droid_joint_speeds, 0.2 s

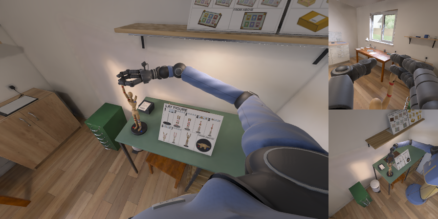R joints 57 51 -52 110 -29 32 159, 756 -28 464, 4 100 -2, 100 -4 3, 30, tips 0 -27 177, 15 25 178, -15 27 178. Torso joints 860. Base. Head -22 44. Camera 130 -38 780, 67 -27 -69, -38 -93 0

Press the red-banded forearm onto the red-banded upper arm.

[0.03, 0.01, 0.04, 0.04, -0.02, -0.01, 0.06, 0.81, 0.000, 0.000, 0.000, 0.000, 0.000, 0.000, 0.000, 0.000, 0.000, 0.000, 0.000, 0.000, 0.00, 0.00, 0.00]
